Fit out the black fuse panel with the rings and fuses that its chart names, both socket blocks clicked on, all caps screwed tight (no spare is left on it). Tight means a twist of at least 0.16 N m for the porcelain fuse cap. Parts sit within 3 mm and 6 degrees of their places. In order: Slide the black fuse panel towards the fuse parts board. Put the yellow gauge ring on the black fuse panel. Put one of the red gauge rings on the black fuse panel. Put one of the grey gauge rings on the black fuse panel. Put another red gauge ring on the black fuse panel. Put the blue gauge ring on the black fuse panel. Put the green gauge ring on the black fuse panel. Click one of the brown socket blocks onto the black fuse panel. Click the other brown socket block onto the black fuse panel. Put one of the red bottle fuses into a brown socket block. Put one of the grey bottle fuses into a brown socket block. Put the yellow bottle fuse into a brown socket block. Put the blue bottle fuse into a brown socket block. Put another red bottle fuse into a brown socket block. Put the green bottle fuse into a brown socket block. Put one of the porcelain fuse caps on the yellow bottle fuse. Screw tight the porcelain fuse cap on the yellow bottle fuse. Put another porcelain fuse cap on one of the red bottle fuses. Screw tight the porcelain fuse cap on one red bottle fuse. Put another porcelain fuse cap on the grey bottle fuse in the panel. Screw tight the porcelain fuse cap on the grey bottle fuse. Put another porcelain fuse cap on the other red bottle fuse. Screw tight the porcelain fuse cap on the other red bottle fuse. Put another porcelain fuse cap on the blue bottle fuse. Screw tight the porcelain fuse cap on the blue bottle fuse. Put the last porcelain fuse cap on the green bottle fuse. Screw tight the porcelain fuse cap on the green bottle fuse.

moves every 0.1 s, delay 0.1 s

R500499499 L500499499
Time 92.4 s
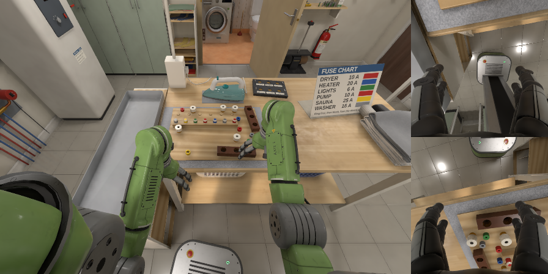C552 R557649343500600500402500517126t518426647i518574647m482574647r482426647e554606268 L467649314500600500598500482126t518574647i518426647m482426647r482574647e454612242 E511552

R500496499 L500497499
R500489499e500491500 L500490499e500491500
R500481499e500483500 L500481499e500483500
R500475499e500477501 L500474499e500478501
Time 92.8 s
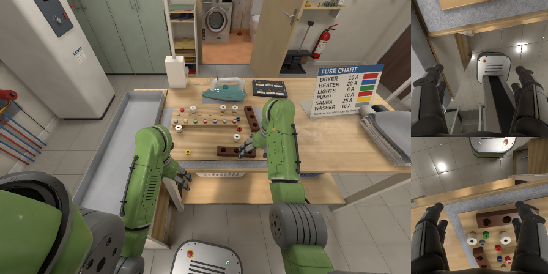C552 R557647343500600500402500517126t518426647i518574647m482574647r482426647e554606268 L467648314500600500598500482126t518574647i518426647m482426647r482574647e454612242 E511552

R500475499e500476501 L500474499e500478501
R500476499e500477500 L500477499e500478501
R500482499e500480500 L500482499e500479499
R500489499e500487499 L500490499e500486499
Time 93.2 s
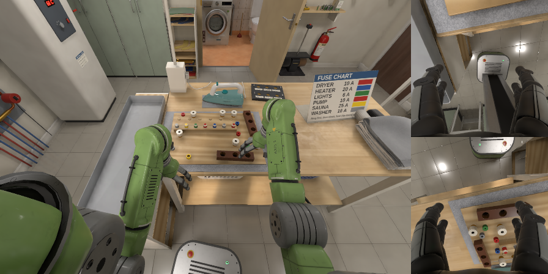C552 R557647343500600500402500517126t518426647i518574647m482574647r482426647e554606268 L467647314500600500598500482126t518574647i518426647m482426647r482574647e454613243 E511552

hold
hold
R500499499
hold
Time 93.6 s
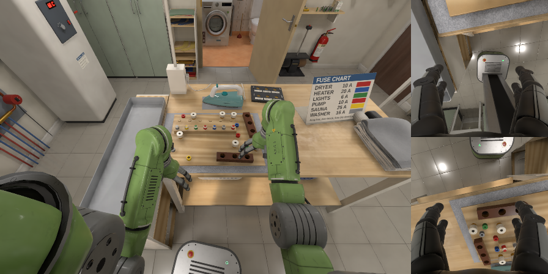C552 R557648343500600500402500517126t518426647i518574647m482574647r482426647e554605268 L467648314500600500598500482126t518574647i518426647m482426647r482574647e454612243 E511552

hold
B500499500
B501496500
B501493500
B502490500
B502487500
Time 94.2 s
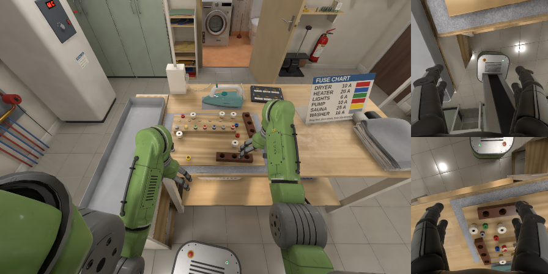C552 R557648343500600500402500517126t518426647i518574647m482574647r482426647e555605268 L467648314500600500598500482126t518574647i518426647m482426647r482574647e455612243 E511552

B503483500
B503480500
B504477499
B505474499
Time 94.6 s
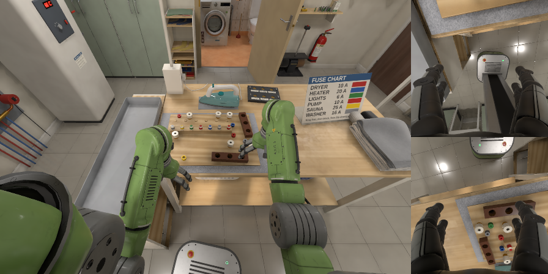C552 R557648343500600500402500517126t518426647i518574647m482574647r482426647e555605268 L467648314500600500598500482126t518574647i518426647m482426647r482574647e455612243 E511552

B505471500
B505468500
B506466499
B507463499
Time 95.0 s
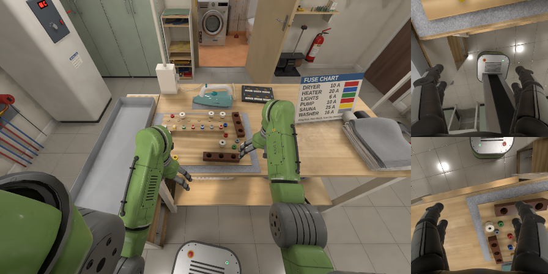C552 R557648343500600500402500517126t518426647i518574647m482574647r482426647e555605268 L467648314500600500598500482126t518574647i518426647m482426647r482574647e455612242 E511552

B507459500
B507456500
B508455499
B508452499
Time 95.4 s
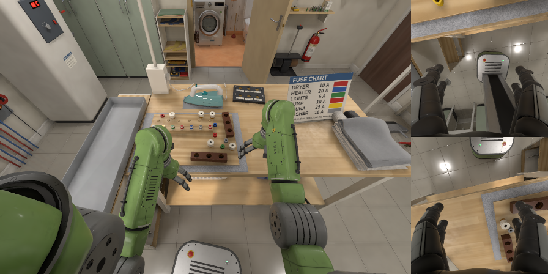C552 R557648343500600500402500517126t518426647i518574647m482574647r482426647e555605268 L467648314500600500598500482126t518574647i518426647m482426647r482574647e455612242 E511552

B509449499
B509446500
B510445500
B510443499
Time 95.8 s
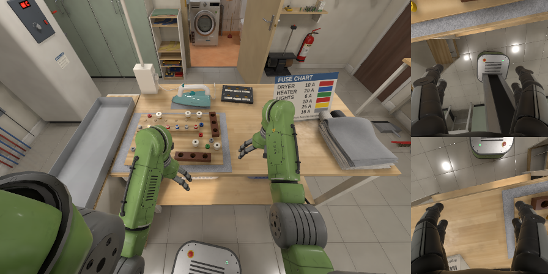C552 R557648343500600500402500517126t518426647i518574647m482574647r482426647e555605268 L467648314500600500598500482126t518574647i518426647m482426647r482574647e455612243 E511552

B510441499
B510439499
B511437499
B511435499
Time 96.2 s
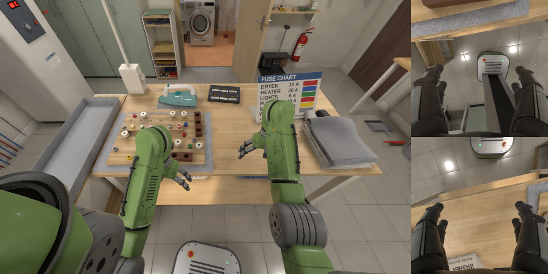C552 R557648343500600500402500517126t518426647i518574647m482574647r482426647e555605268 L467648314500600500598500482126t518574647i518426647m482426647r482574647e454612242 E511552

B511433499
B512432499
B512430499
B512430499
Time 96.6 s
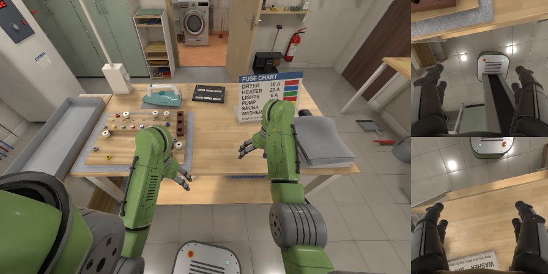C552 R557648343500600500402500517126t518426647i518574647m482574647r482426647e555605268 L467648314500600500598500482126t518574647i518426647m482426647r482574647e454612243 E511552

B512429499
B513428499
B513427500
B513426499
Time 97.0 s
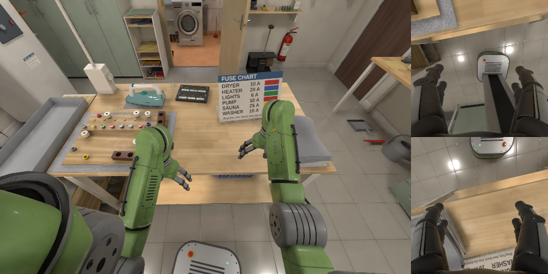C552 R557648343500600500402500517126t518426647i518574647m482574647r482426647e554605268 L467648314500600500598500482126t518574647i518426647m482426647r482574647e454612243 E511552

B513425499
B513424499
B513424499
B512425499
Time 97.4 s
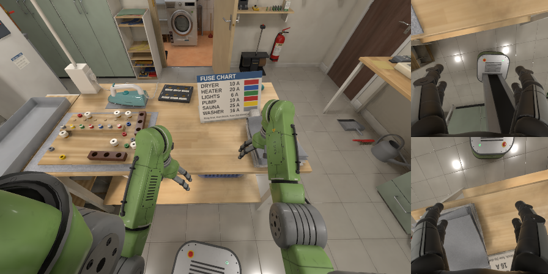C552 R557648343500600500402500517126t518426647i518574647m482574647r482426647e555605268 L467648314500600500598500482126t518574647i518426647m482426647r482574647e454612242 E511552

B513425499
B513425499
B513426499
B512426499
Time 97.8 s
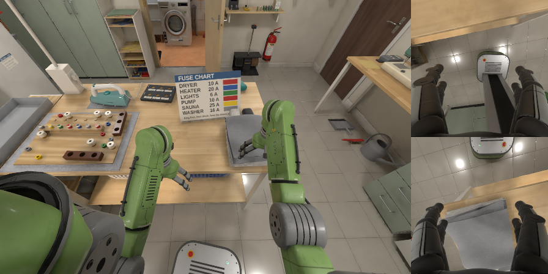C552 R557648343500600500402500517126t518426647i518574647m482574647r482426647e554605268 L467648314500600500598500482126t518574647i518426647m482426647r482574647e454612243 E511552

B513426499
B513427499
B513428499
B512429499
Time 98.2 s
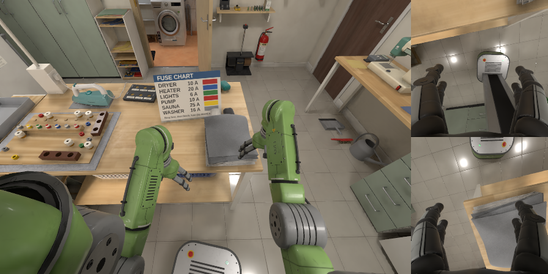C552 R557648343500600500402500517126t518426647i518574647m482574647r482426647e554605268 L467648314500600500598500482126t518574647i518426647m482426647r482574647e454612243 E511552

B512429499
B512431499
B511433499
B511435499
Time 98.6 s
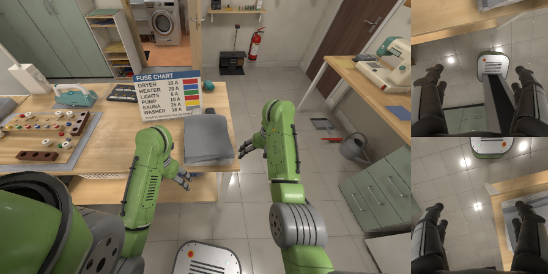C552 R557648343500600500402500517126t518426647i518574647m482574647r482426647e554605268 L467648314500600500598500482126t518574647i518426647m482426647r482574647e454612242 E511552

B511436500
B511437500
B510439499
B510441499
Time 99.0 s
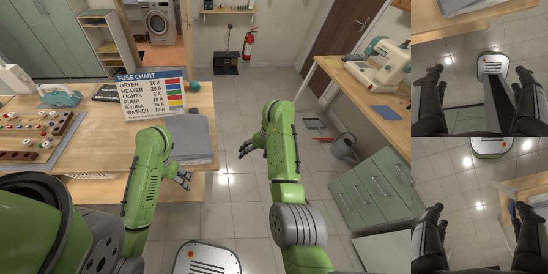C552 R557648343500600500402500517126t518426647i518574647m482574647r482426647e554605268 L466648314500600500598500482126t518574647i518426647m482426647r482574647e454612243 E511552

B510443499
B510446499
B509449499
B508451500
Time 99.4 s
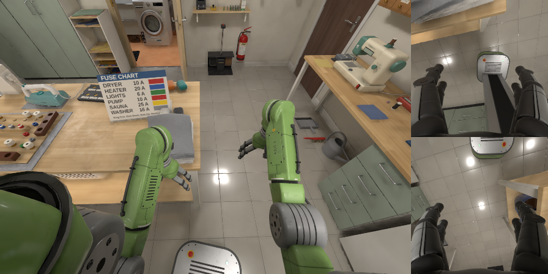C552 R557648343500600500402500517126t518426647i518574647m482574647r482426647e554605268 L466648314500600500598500482126t518574647i518426647m482426647r482574647e454612243 E511552

B508453500
B508455499
B507458499
B507461500
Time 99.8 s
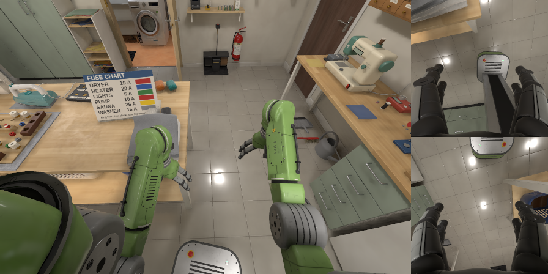C552 R557648343500600500402500517126t518426647i518574647m482574647r482426647e554605268 L466648314500600500598500482126t518574647i518426647m482426647r482574647e454612243 E511552

B506464500
B506467499
B505469499
B505472500
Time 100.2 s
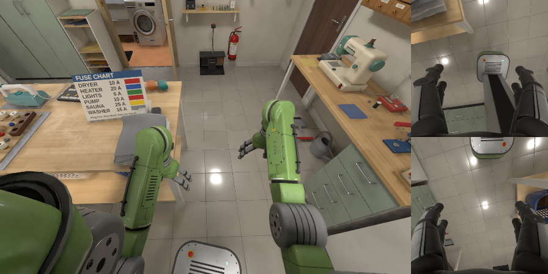C552 R557648343500600500402500517126t518426647i518574647m482574647r482426647e554605268 L466648314500600500598500482126t518574647i518426647m482426647r482574647e453612242 E511552

B504475500
B504479500
B503482500
B502485500
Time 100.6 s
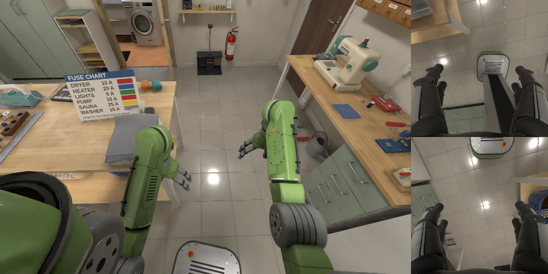C552 R557648343500600500402500517126t518426647i518574647m482574647r482426647e554605268 L466648314500600500598500482126t518574647i518426647m482426647r482574647e454612243 E511552

B502488500
B502491500
B501495500
hold
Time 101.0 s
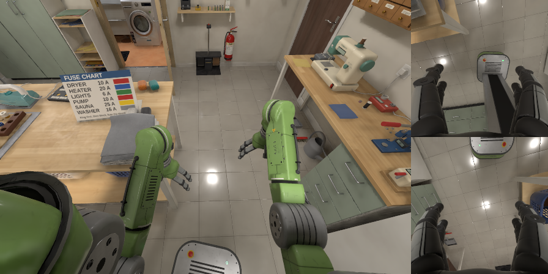C552 R557648343500600500402500517126t518426647i518574647m482574647r482426647e554605268 L466648314500600500598500482126t518574647i518426647m482426647r482574647e454612243 E511552

hold
hold
hold
B502500500
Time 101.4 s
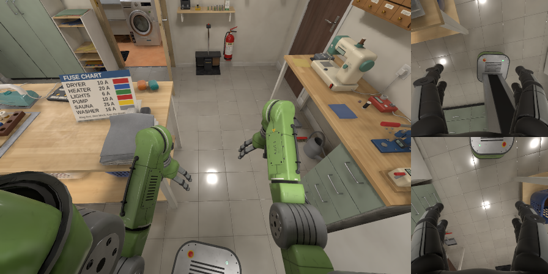C552 R557648343500600500402500517126t518426647i518574647m482574647r482426647e554605268 L467648314500600500598500482126t518574647i518426647m482426647r482574647e454612242 E511552

B505499501
B508498502
B511498502
B514498502
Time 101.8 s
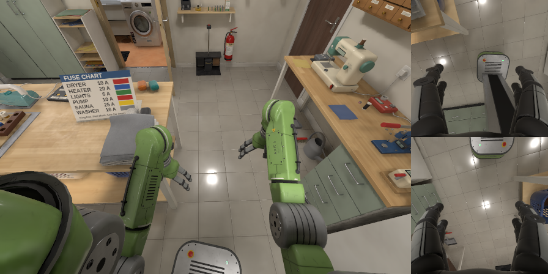C551 R557648343500600500402500517126t518426647i518574647m482574647r482426647e555605269 L467648314500600500598500482126t518574647i518426647m482426647r482574647e454612243 E511552

B517497503
B519497504
B521497504
B523496504
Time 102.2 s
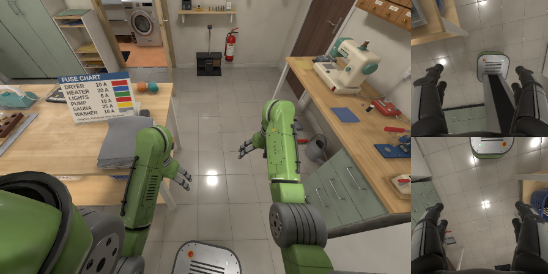C552 R557648343500600500402500517126t518426647i518574647m482574647r482426647e555605270 L467648314500600500598500482126t518574647i518426647m482426647r482574647e455612244 E511552

B526495505
B529495506
B532495506
B534495506
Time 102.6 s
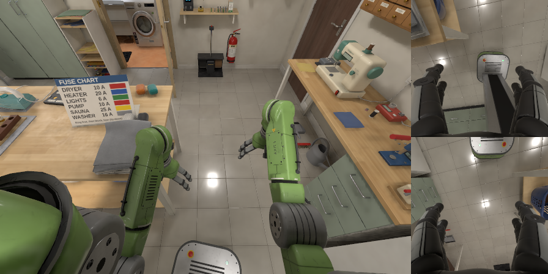C552 R557648343500600500402500517126t518426647i518574647m482574647r482426647e554605269 L467648314500600500598500482126t518574647i518426647m482426647r482574647e454612243 E511552

B536495507
B539494508
B541493508
B543493508
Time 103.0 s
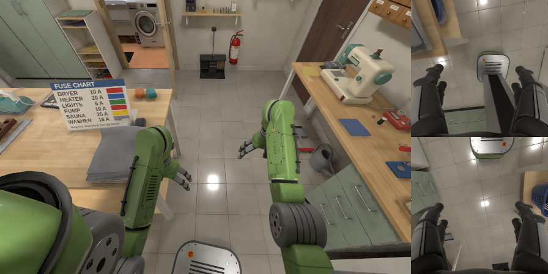C552 R557648343500600500402500517126t518426647i518574647m482574647r482426647e554605268 L467648314500600500598500482126t518574647i518426647m482426647r482574647e454612243 E511552

B545493508
B548493509
B549492509
B551492510
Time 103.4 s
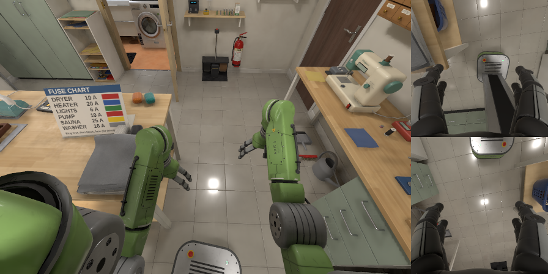C552 R557648343500600500402500517126t518426647i518574647m482574647r482426647e554605269 L467648314500600500598500482126t518574647i518426647m482426647r482574647e454612243 E511552

B553492510
B555492511
B556491511
B558491511
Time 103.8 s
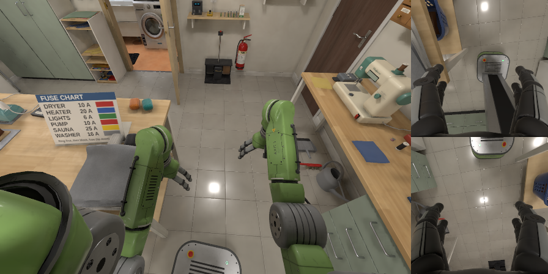C552 R557648343500600500402500517126t518426647i518574647m482574647r482426647e554605269 L467648314500600500598500482126t518574647i518426647m482426647r482574647e454612243 E511552

B559491511
B561491511
B561490512
B563490512
